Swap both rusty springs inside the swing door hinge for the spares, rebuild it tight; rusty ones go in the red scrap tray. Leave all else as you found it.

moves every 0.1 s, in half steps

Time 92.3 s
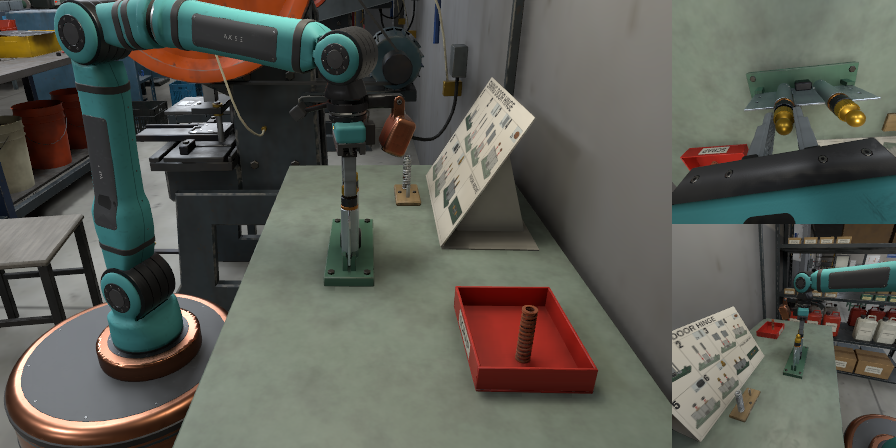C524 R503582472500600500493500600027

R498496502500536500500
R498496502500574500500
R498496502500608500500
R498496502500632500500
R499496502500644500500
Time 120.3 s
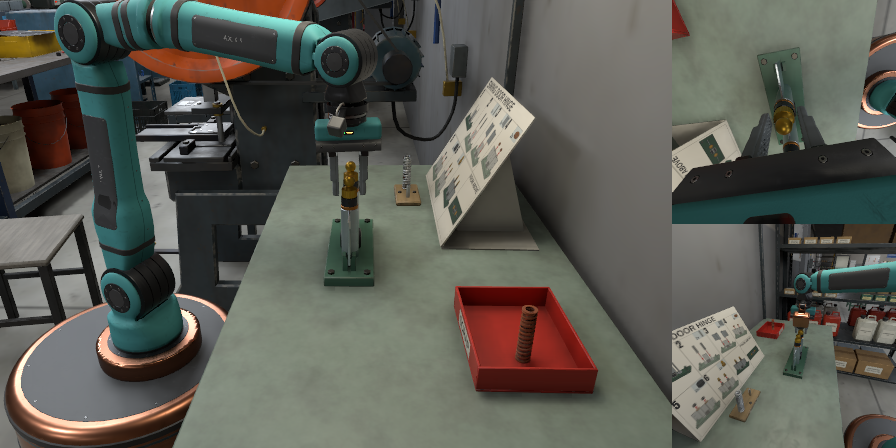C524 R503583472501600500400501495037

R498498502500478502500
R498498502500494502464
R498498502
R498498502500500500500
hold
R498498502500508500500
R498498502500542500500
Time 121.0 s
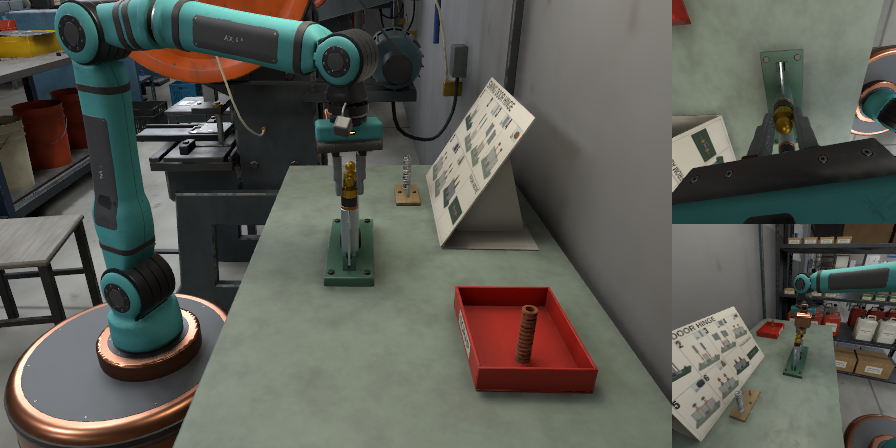C524 R503583472500600500400500490027

R498498502500582500500
R498498502500616500500
R498498502500630500500
R498498500500636500500
R498498501500638500500
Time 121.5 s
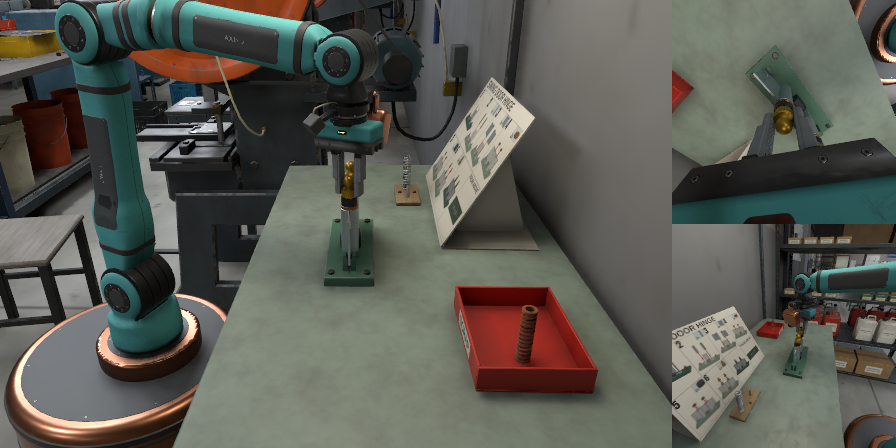C524 R503583472500600500418500557027

R498498501500638500500
R499498501500638500500
R497498501500638500500
R497498501501638498500
R498498502500638498500
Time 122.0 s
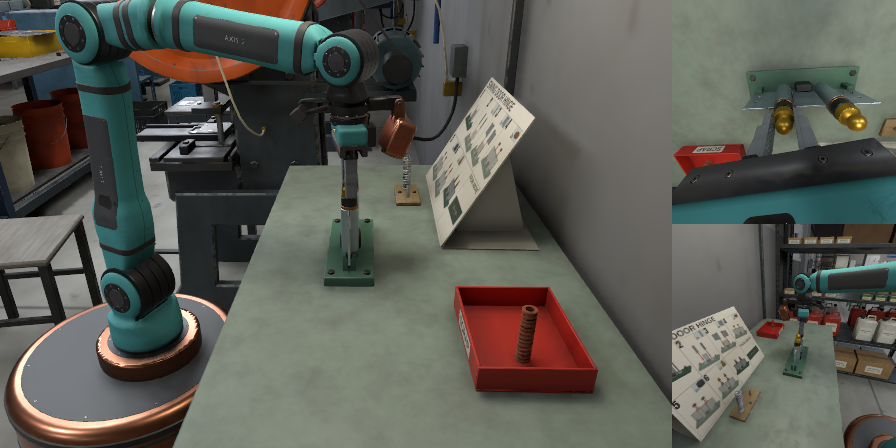C524 R503583472500600500498500600027

R498498502500638498500
R498498502500638500500
R498498501500638500500
R498498501500638500500
R499498501500638500500
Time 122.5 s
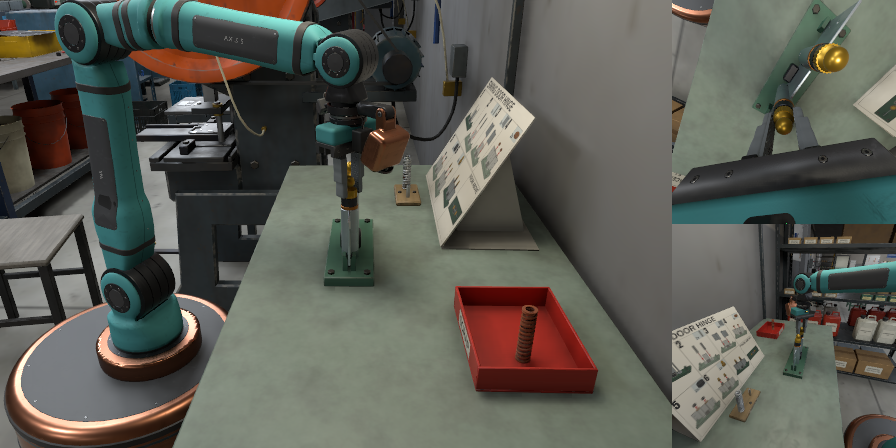C524 R503583472500600500579500561027

R499498502500638500500
R497498501500636500500
R498498501500636500500
R498498502500634500500
R498498502500616500500
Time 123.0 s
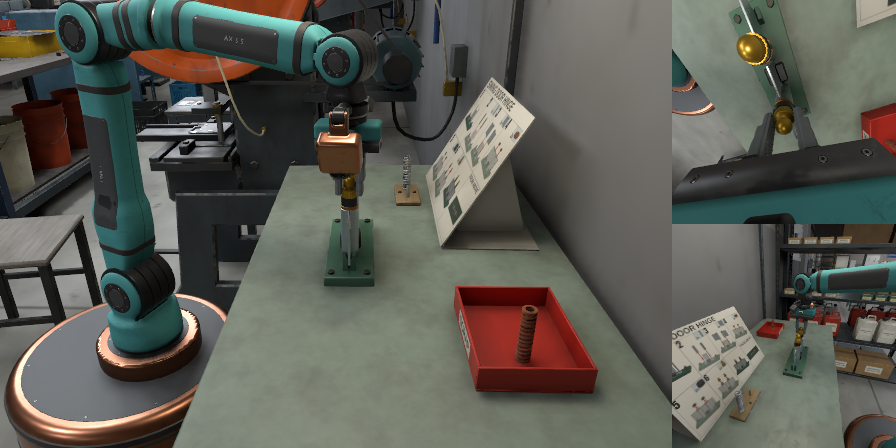C524 R503583472500600500596500472027

R499498502500594500500
R498498501500576500500
R498496501500568500500
R498496501500566500500
R499496501500566500500
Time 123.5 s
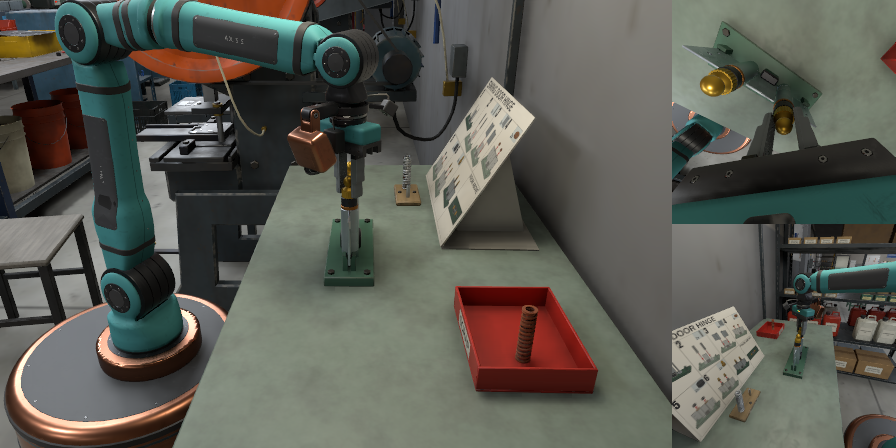C524 R503583472500600500566500425027

R499496502500566500500
R499496502500564500500
R499498502500498500500
R497498501
hold
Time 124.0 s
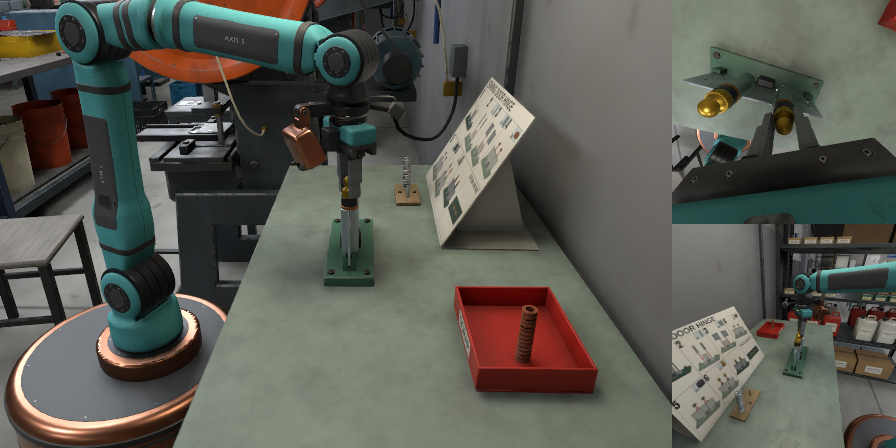C524 R504583472500600500547500412027

hold
hold
R499498502500498500528
hold
hold
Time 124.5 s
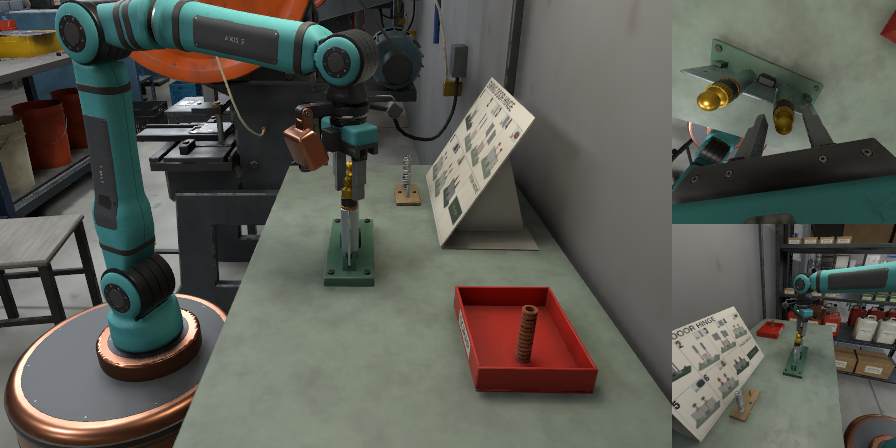C524 R503583472500600500552500415055

hold
hold
hold
R497470501
R497442505500502500500
R497414520498514499500
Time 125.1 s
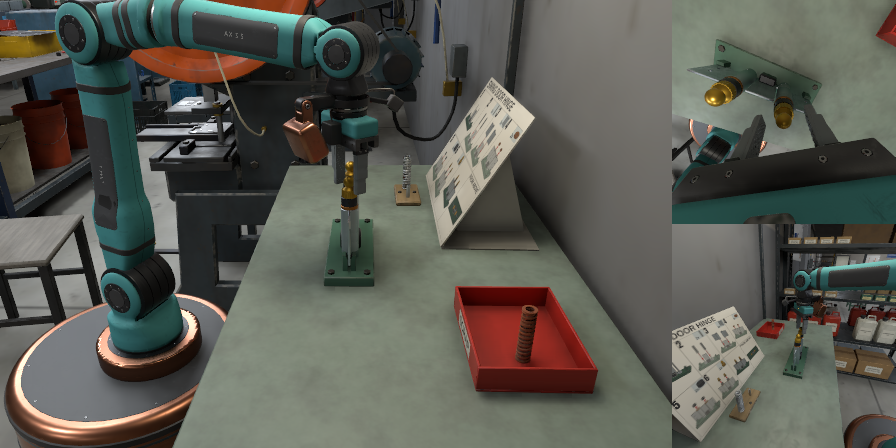C524 R503579472499600500552500414055

R499404544498528499500
R501412577500550500500
R503430604501566498500
R504466607501574498500
R502494592501572498500
